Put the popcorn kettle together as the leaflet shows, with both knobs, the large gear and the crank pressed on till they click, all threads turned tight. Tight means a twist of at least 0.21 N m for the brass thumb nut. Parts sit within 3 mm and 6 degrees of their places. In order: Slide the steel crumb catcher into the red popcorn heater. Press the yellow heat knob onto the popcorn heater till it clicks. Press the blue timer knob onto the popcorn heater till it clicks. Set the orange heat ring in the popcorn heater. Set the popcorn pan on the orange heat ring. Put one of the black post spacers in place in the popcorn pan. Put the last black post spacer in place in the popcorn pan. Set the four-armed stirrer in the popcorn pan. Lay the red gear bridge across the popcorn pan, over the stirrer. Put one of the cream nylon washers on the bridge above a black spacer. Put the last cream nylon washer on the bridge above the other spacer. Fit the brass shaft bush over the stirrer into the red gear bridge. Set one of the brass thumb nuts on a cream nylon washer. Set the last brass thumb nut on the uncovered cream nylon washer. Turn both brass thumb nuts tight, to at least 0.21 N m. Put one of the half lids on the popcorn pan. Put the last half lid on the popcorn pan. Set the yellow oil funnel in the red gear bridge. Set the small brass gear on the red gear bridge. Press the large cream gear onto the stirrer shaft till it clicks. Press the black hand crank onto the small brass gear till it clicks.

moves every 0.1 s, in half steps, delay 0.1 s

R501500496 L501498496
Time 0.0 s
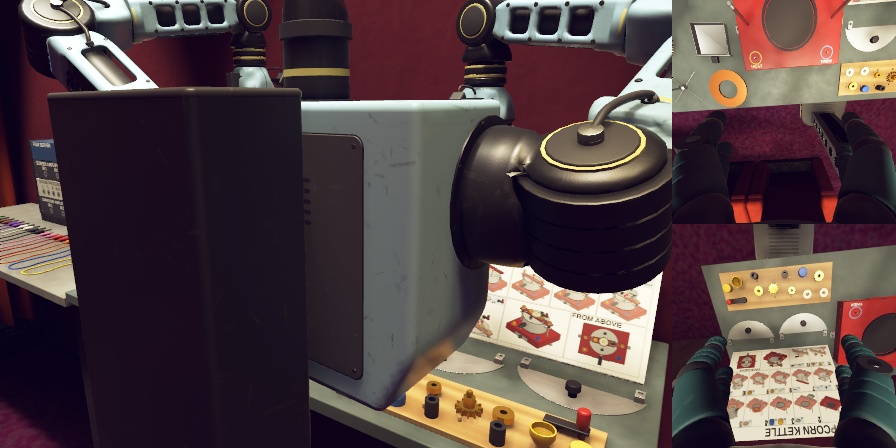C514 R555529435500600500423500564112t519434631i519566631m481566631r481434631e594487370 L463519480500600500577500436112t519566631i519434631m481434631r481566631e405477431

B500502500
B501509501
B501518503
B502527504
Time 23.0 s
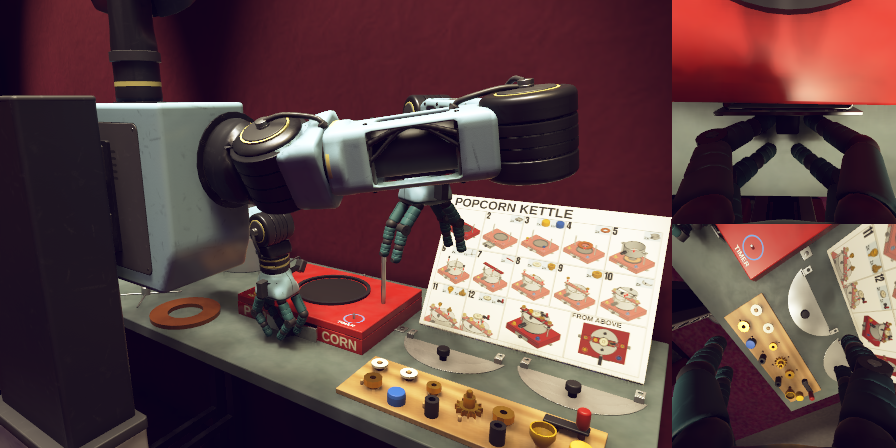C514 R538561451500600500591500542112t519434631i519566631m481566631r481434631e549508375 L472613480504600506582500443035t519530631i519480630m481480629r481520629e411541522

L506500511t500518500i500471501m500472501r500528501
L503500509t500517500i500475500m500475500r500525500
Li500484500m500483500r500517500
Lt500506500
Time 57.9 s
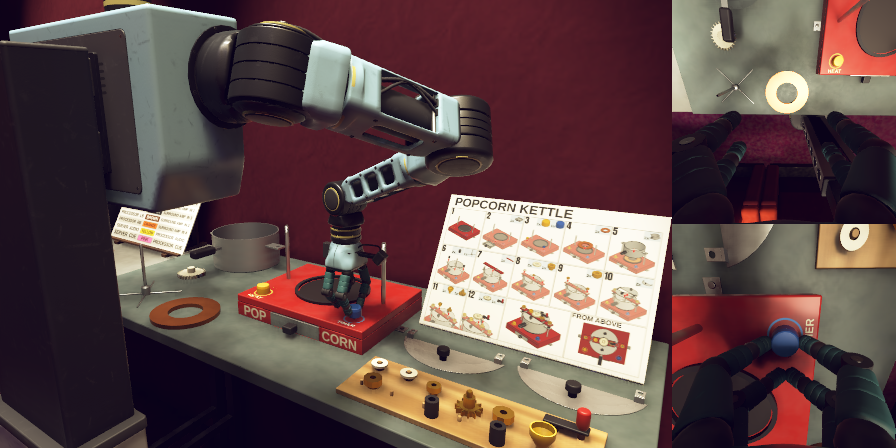C514 R505600481501600500442501418024t518481630i519521631m481508627r481495627e543513422 L414536520500600500582500442085t519551631i519449631m481450631r481550631e339491511

R500516498t500521491i500466483m500481489r500519488
R500516498
R500516498r500518490
R501518496t500520492i500468484m500482490r500517490
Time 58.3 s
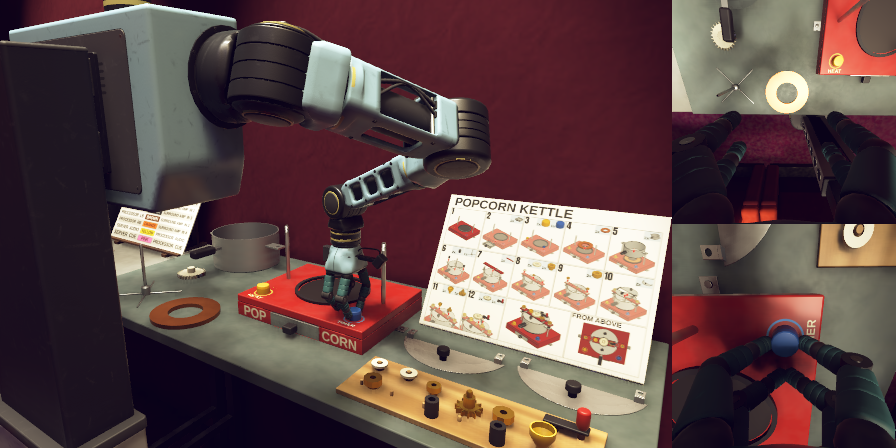C514 R505602481501600500442501418023t518482630i519521631m481507627r481496626e543514423 L414536520500600500582500442085t519551631i519449631m481450631r481550631e339491511

R501520496
R501522496
R501520496
Ri500469485
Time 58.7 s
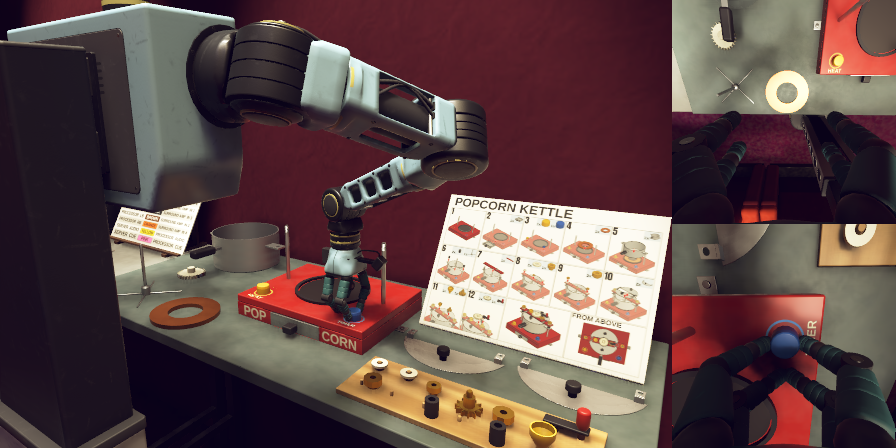C514 R505603481501600500442501418022t518482630i519520630m481507627r481497626e542515423 L414536520500600500582500442085t519551631i519449631m481450631r481550631e339491511

hold
hold
R501510496
R501502496
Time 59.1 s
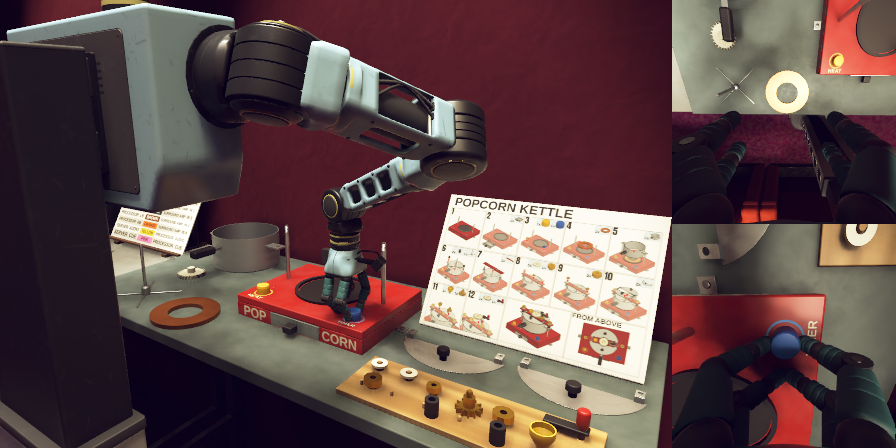C514 R505603481502600500442501419022t518482630i519520630m481507627r481497626e542515423 L414537520500600500582500442085t519551631i519449631m481450631r481550631e339491511

R501496496
R501490496t500520491i500468485r500517489
R501488496
R501486496
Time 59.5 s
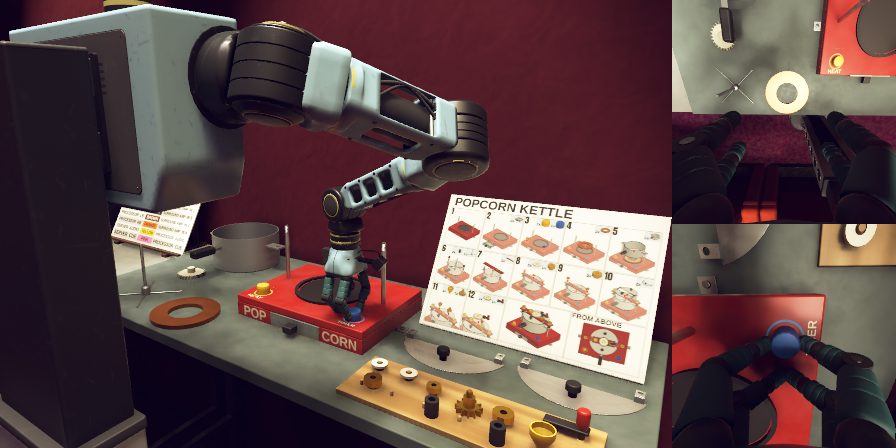C514 R505603481501600500442500418023t518482630i519521631m481507627r481497626e543514423 L414537520500600500582500442085t519551631i519449631m481450631r481550631e339491511

R501486496
hold
hold
Rt501519492i500468484m500483490r500516490
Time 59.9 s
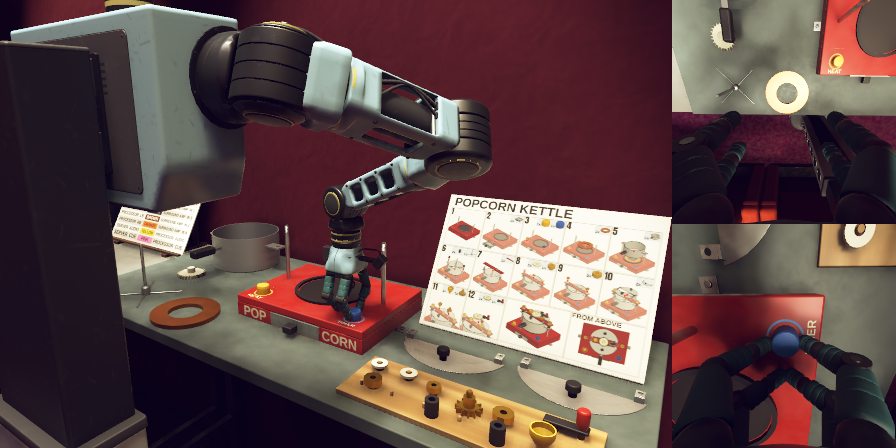C514 R505602481500600501442501418023t518482630i519521631m481507627r481497626e543514422 L414536520500600500582500442085t519551631i519449631m481450631r481550631e339491511

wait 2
Rt500514495i500476490m500488494r500512494
Rt500505499i500491498m500496498r500504498
Rt500499500i500501500m500501500r500499500
Rt500497500i500503500m500503500r500497500
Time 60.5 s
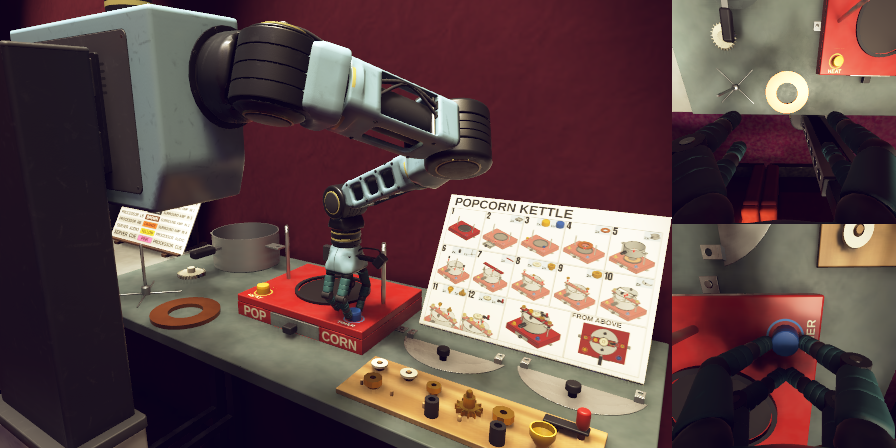C514 R505602481500600501442501418024t518481630i519522632m481508627r481496627e543514422 L414536520500600500582500442085t519551631i519449631m481450631r481550631e339491511

Rt500495499i500505499m500505500r500495500
Rt500490500i500509499m500514502r500483502
Rt500493501i500505500m500515503r500481504
Rt500496501i500502500m500513503r500483503
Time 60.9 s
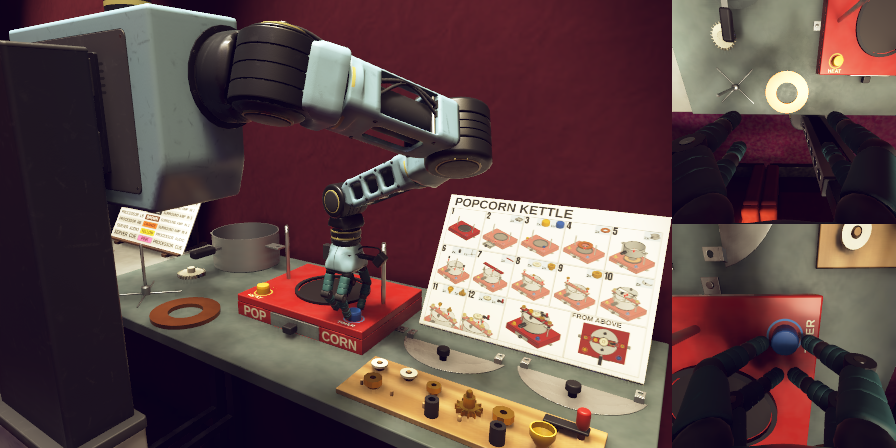C514 R505601480501600500442501418038t518474630i519528631m481516628r481486628e543514422 L414536520500600500582500442085t519551631i519449631m481450631r481550631e339491511

R498496498m500509502r500490502 L501502496t500493500i500507500m500505500r500494500
R498480498e504484503 L499520494t500487500i500513500m500511500r500488500
R498456498r500497501 L497544491t500487500i500513500m500511500r500488500
R500426498 L498578488t500487500i500513500m500511500r500488500
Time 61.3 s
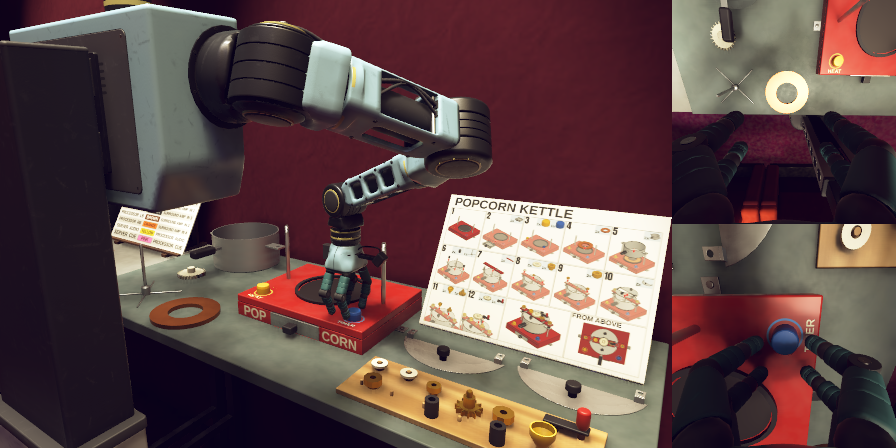C514 R505600480501600500442501418041t518472631i519529631m481527631r481474631e543512422 L414538520500600500582500442069t519542631i519457631m481456631r481543631e339491511

R500400498 L496606485t500488500i500512500m500511500r500488500
R502380498 L495626481t500488500i500512500m500511500r500488500
R501368496498500502500 L495638479t500488500i500512500m500512500r500488500
R501366496 L495644479t500495500i500511500m500512500r500488500
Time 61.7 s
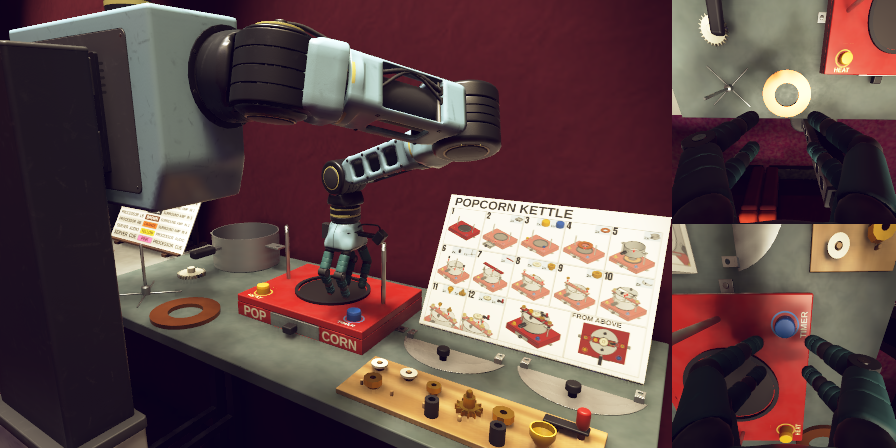C514 R505582481501600501442501419041t518472631i519529631m481527631r481472631e546505420 L414557518499600499582500442037t519526631i519472631m481470632r481529631e338494510

R499374496 L495646479502500498500t500495500i500505500m500506500r500495500
R500394498 L493648479i500504500m500506499r500495499
R500416498e505460497 L493648479t500496499i500505499m500506498r500495498
R500446498 L493644479t500490497i500516495m500517495r500484495
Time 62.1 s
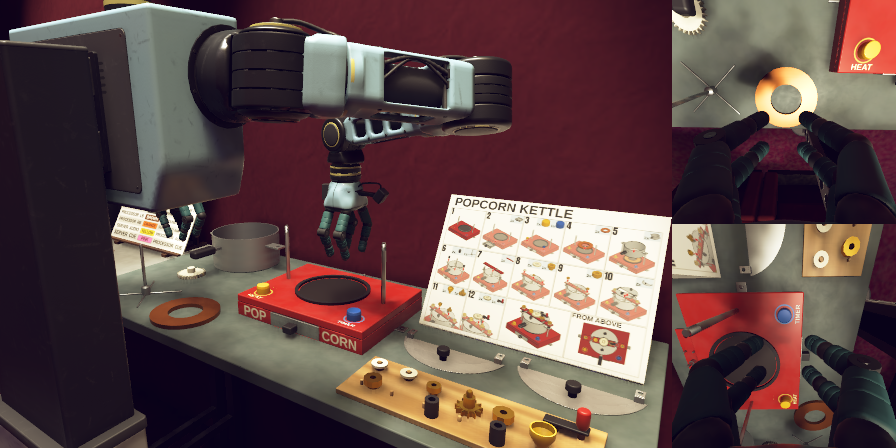C514 R505567480500600501442501419041t518472631i519529631m481527631r481472631e548498418 L413577515499600500582500443027t519521631i519478631m481477631r481522631e341499513

R500470498 L495634479t500497499i500504499m500505499r500496499
L495614481t500493498i500511496m500511496r500489496
L496590485t500505502i500493502m500493502r500507502
L498556489i500493503r500507503
